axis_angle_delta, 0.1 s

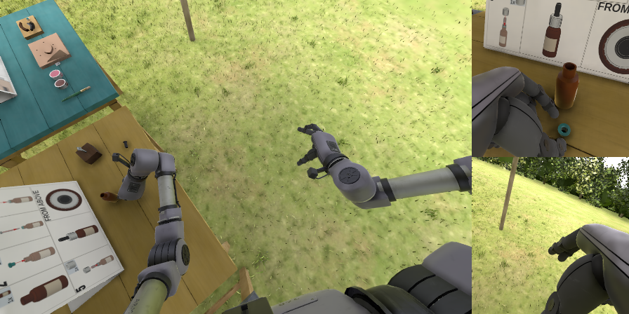R 400 -306 181, 38 17 -91, 88 -38 29, 96, tips 15 -12 123, 26 105 124, 5 106 125, -11 40 67, -27 38 60. L 481 364 23, 35 45 -82, 87 -49 11, 15, tips 15 -25 124, 22 -68 125, 5 -44 74, -11 -40 66, -27 -37 60. Base. Camera 214 -16 748, 35 -10 -93, -28 -96 0

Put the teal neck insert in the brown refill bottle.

right position: 0.0 0.0 0.0; thumb: 0.0 0.0 0.0; ring: 0.0 0.0 0.0; little: 0.0 0.0 0.0
left position: 0.4 0.6 -0.6; gripper: 1.5; thumb: 0.0 0.1 0.0; index: 0.0 0.0 0.0; middle: 0.0 -0.1 0.0; ring: 0.0 0.1 0.0; little: 0.0 0.0 0.1
